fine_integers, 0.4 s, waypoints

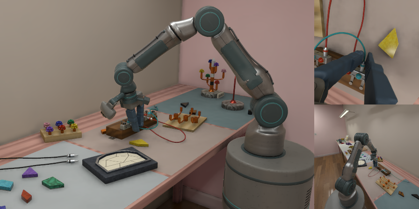R 511 188 47, -8 -26 -96, 9 96 -27, 9. Base. Camera -299 1431 604, 48 -83 -29, -86 -51 3
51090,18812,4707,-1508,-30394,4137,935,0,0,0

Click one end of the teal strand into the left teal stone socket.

51023,18875,4733,-1402,-30604,4112,5,52,-5,-11
